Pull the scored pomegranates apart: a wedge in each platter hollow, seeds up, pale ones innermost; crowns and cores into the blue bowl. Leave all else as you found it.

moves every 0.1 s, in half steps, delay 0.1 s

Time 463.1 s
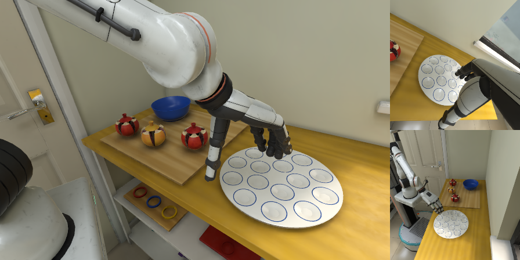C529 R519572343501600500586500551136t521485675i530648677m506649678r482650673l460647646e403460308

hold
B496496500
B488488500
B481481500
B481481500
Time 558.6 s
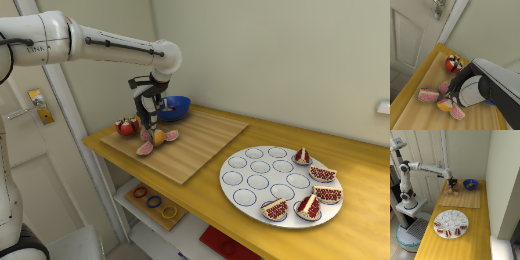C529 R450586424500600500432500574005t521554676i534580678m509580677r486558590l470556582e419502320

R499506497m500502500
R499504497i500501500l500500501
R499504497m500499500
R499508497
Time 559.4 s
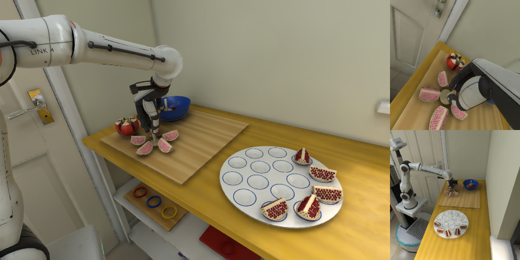C529 R450590424500600500432500574013t522549676i534583678m509584678r485558593l469555585e420502320

Rt500503500i500495500m500495500
Rt500499500i500495500m500501500
Ri500494500m500501499
Rt500503499i499499499m500497499l501500499
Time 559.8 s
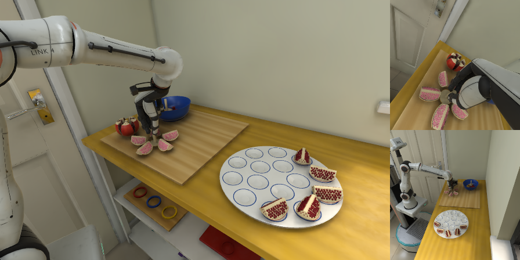C529 R450591424500600500432500574007t522551677i534576678m509581678r485558593l469555585e420502320

Rt500508498i499499498m500494498r500500497l501501497
Rt500507499i499501499r500500496l501501496
R501494498r500500496l501501496
R501486498r500500496l501501496
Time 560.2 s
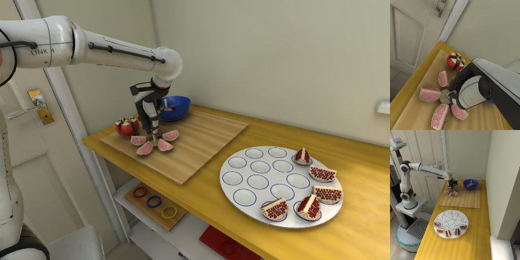C529 R450591424500600500432500574004t522553676i533575677m509580678r486558590l470556581e420502320

R499470497i500499500r500501496
R499446497r500501496l500501497
R500428500r500501496l500501497
R504416505500504500500
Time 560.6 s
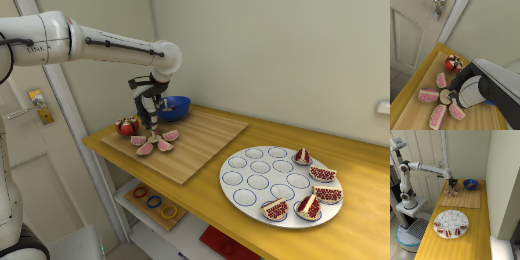C529 R450585424500600500432500574003t522553677i533575677m509580678r486558586l470557578e419502319

R507418516500508500500t500506498m499495498r500501497l500501497
R511430532502514501500t500507498i500498499m499494498r500501497l500501497
R519452551502520501500r500501497
R525474571502528501500t499506498r499502498
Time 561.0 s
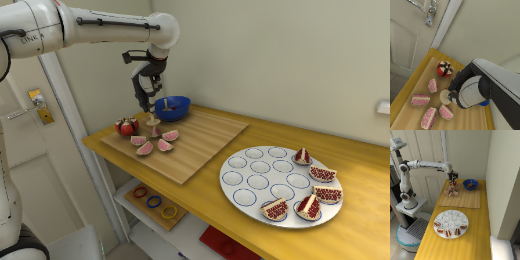C529 R452566430500600501438499579002t522553676i533574677m509579678r486559581l469559573e420503321

R530488583504534500500
R529496587504536500500
R529498587507536500500
R533500589507536500500
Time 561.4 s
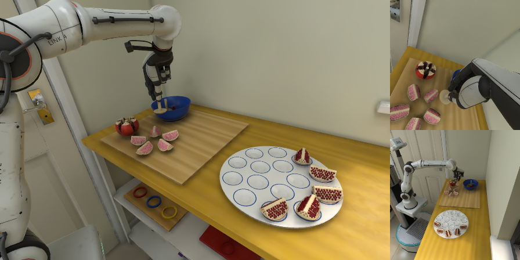C529 R458564448499600501460498592002t522553676i533574677m509579678r485561580l469559573e424507332

R531500588507536500500
R531500588508536498500
R532500591508536498500
R532498591507536497500
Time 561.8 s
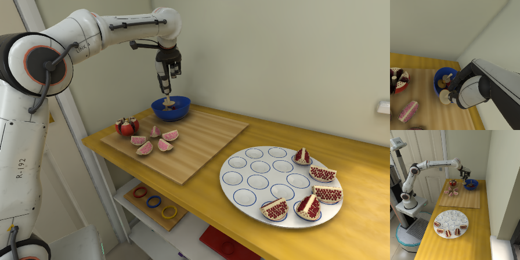C529 R465564468499600504486496599002t522553676i533574677m509579678r485561580l469559573e428515344

R529502585507534497500
R523510574508530498500
R521524559505524499500
R515540541504516498500
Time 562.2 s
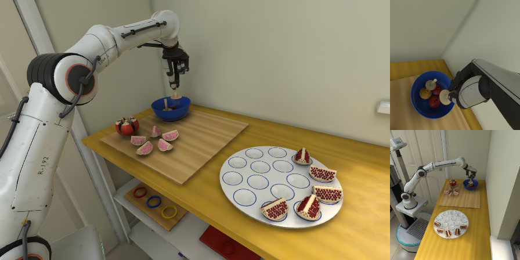C529 R471566486500600507509493599002t522553676i533574677m509579678r485561580l469559573e431525356

R509554524504510498500
R503562507
R500564500
R499554497503500499500
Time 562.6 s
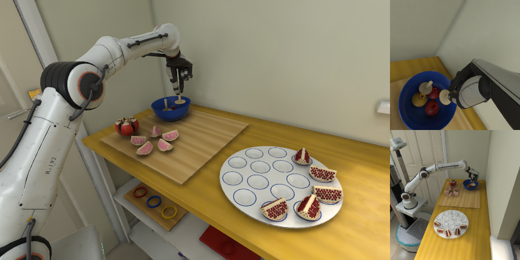C529 R473578490501600508515492599002t522553676i533574677m509579678r485561580l469559573e431526357

R499538497t498504499i500501501m500495498
R500520496i500500501r500500501l501500501
R499510497t499503499m500497499
R499504497t500501500i500499499m500499500r500500499l500499500
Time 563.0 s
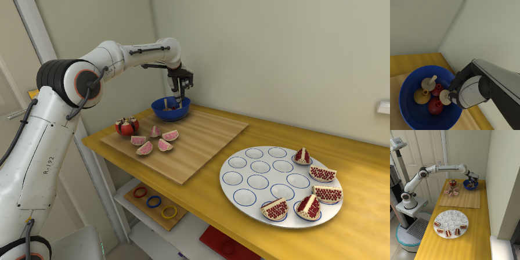C529 R473585490501600508515491598003t522553677i533575678m509579678r485561580l469559573e430525357

Rt501500500i500500499m500501500r500500499l500500499
R499500497t500499499i500502499m500501499
Rt500498500i500503500m500502500
Rt500497500i500504500m500503500
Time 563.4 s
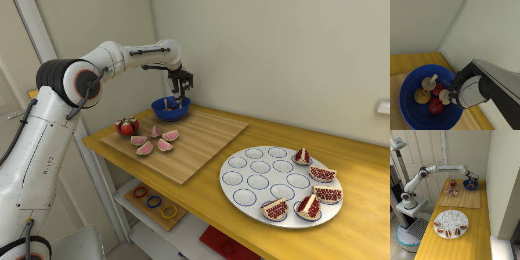C529 R473586490501600509515491598005t522551676i533575676m509581678r486560580l468559573e430525357

Rt500493500i500510501m500508500r500499502l501498503
Rt500493500i500512501m500508499r500498506l501497504
Rr500499505l501498508
R498496496i500505501r500498509l501499506
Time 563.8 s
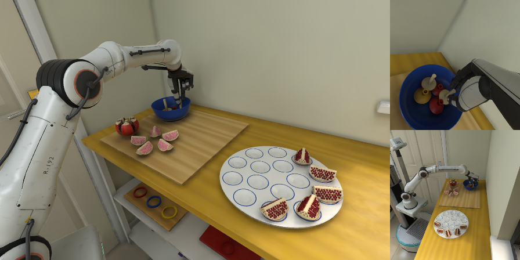C529 R473586490501600509515491598022t522544676i533587677m509589678r486558584l469557576e430525357

Rl501499505
Rr500499506l501499503
Rl501500503
Rr500500502
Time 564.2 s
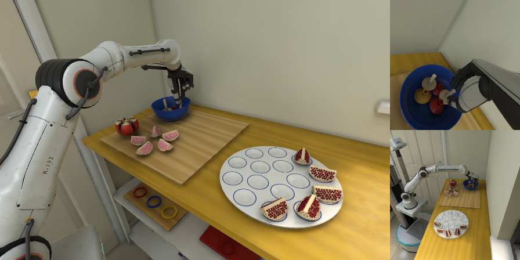C529 R472586490501600509515491598026t522543676i533590678m509590678r486557592l470555583e430525356

hold
R499490497
R499482497
R499474497
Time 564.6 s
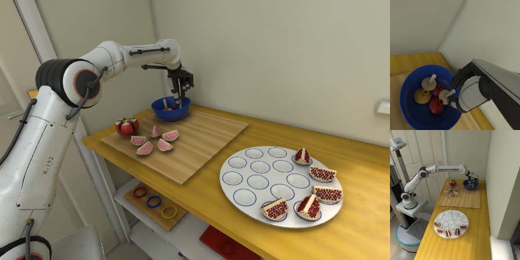C529 R472585490501600509515491598026t522543676i533590678m509590678r486557594l470556584e430525356

R499470497
R499472497
R499476497
R499486497
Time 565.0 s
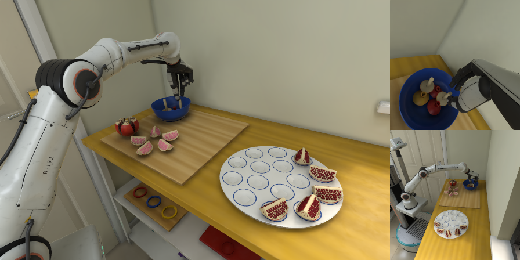C529 R472580490501600509515491598026t522543676i533590678m509590678r486557594l470556584e430525356

R499492497
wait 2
Rt499499500i500502500
Rt499489502i499514503m499491493
Rt499470504i497534504m498475472
Rt500458502i494546500m499474450
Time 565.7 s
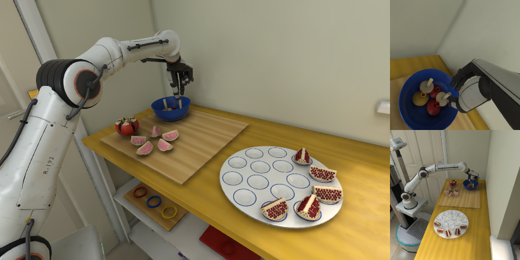C529 R472579490501600508515491598034t521536678i533600681m508583672r486557594l470556584e430525357

Rt501459498i490539495m500484447
Rt501471495i492523494m502497466
Ri495509497m501499484
Rm501500492
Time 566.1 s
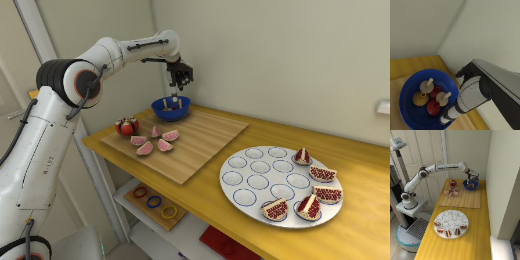C529 R472579490501600509515491598094t522488676i523646677m509561613r486557594l470556584e430525357

Rm500501494
R497498493t500506501i500496501
R493498484500498500500t500512501i500490501
R483496469498496499500t500515501i500487501
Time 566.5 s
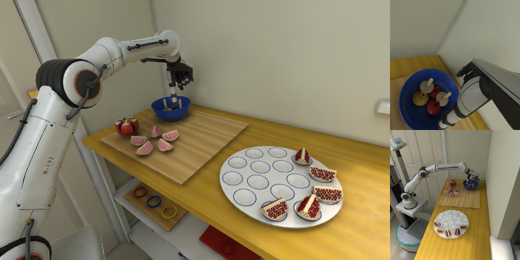C529 R472579490501600508515491598096t522487676i522647677m509562606r486557594l470556584e430524356

R474494450498492499500t499512500i499487500
R463496429497490501500t499512500i499487500
R457496412495488501500t500512500i500487500
R453498404495486501500t500512500i500487500
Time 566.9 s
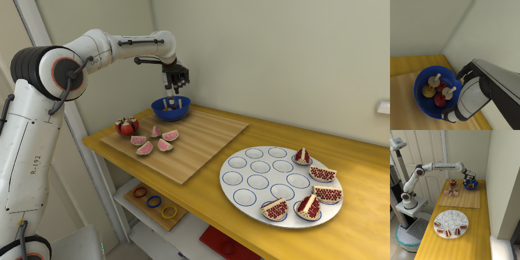C529 R467579480501600508510492599070t521504677i521628678m509562606r486557594l470556584e426516347

R451500403495486501500t500510500i500494500
R451508406493486500500t500502500i500494500
R453520407492484502500t500502500
R456530413492484502500m500500499
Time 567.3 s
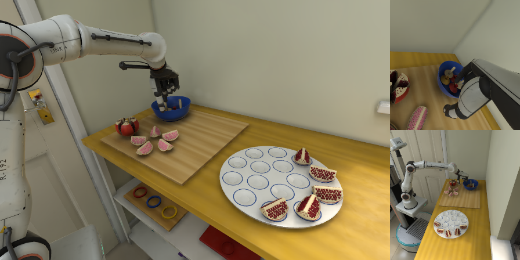C529 R455580457501600505499495600051t521516677i521615678m509562606r486557594l470556584e417504326

R462536426492488502500t500499500m500499500
R469534442495490501500t500501500i500498500
R480524460495492501500t500505500i500495500m500500498r500501498l500500499
R491512476t500502500i500501500m500501500r500500501l500499500
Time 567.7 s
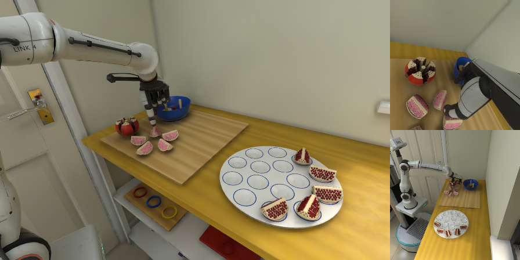C529 R447588443501600502490498599049t521517677i521613678m509561606r486557594l470556584e414501317

Rr500500501
R499500497i500503500m500500501l500500501
hold
R499498497
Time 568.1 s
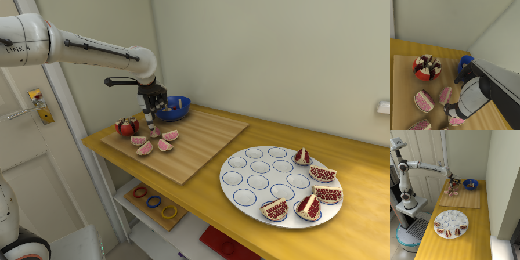C529 R447589441500600500489500599048t521519677i521614678m509562605r486557594l469555585e414501317

R501502498l501500500
R501512498
R501526498
R500540500
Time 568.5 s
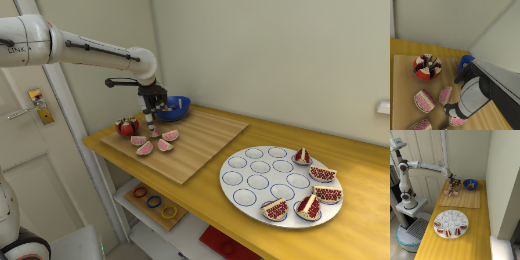C529 R447590441500600500489500599048t521519677i521614678m509562605r486557594l470555585e414501318

R500546500
R499536497
R499518497t500505500i500496500
R499508497t500510500i500490500
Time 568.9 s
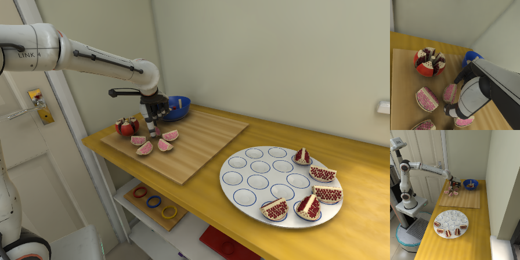C529 R447600441500600500489500599048t521519677i521614678m509562605r486557594l470555585e415502320

R499504497t500503500i500498500r500500499
Rt500506499i500495499m500500497r500500497l500501497
Rt501506499i501494499m500499495r500500496l501500496
Rt501507499i501493499r500500496l501501496
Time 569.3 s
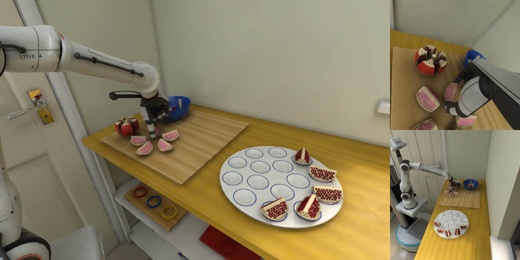C529 R447601441500600500489500599038t521526676i521608677m509562603r486557592l470556583e415502320

Ri500493500m500500495r500500496l501501496
R501494498t500507500i500493500m500500495r500500496l501501496
R504484498m500500496r500501496l500501497
R511470493t500508499i501492499m500500496r500501496l500501497
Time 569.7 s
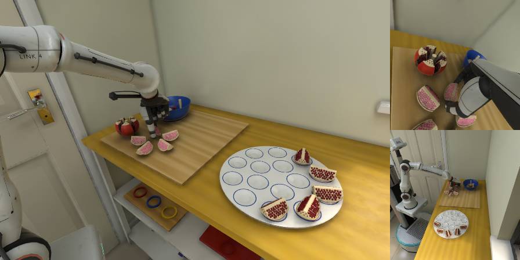C529 R447600441500600500489500599036t522527677i521607678m509561597r486557587l470557578e415502320

R524456484500504500500m500500496r500501496l500501497
R540448475500508500500m500500496r499501496l500501497
R558448465500510500500m500501496r499501497l500501497
R575454456500512500500
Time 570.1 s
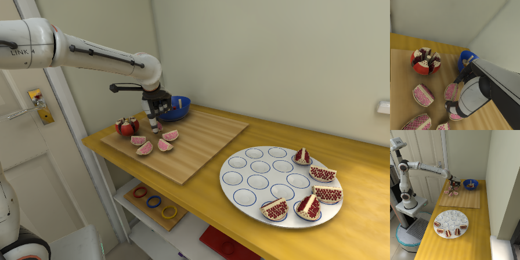C529 R454591437500600500493500600035t521527677i521606678m509562592r486558582l469558574e414501315

R584468453500514500500m500502498r500502498l500501499
R589484448497514501500
R593492446497514501500
R596496445498514499500
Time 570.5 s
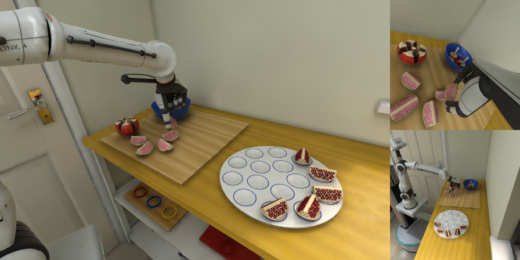C529 R472585427499600500503500600036t521527677i521606678m509564589r486560580l469560572e416500313

R596498445499514497500
R596500445498514499500
R596500445498514499500
R596500445498516499500
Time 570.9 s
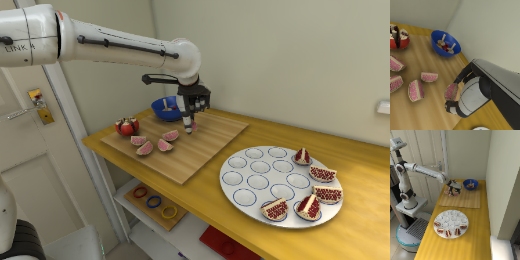C529 R493585415499600500514500599036t521527677i521606678m509564589r486560580l469560572e421501313

R594498444499516497500
R593498446499514497500
R593498446500514500500
R595500447498514499500
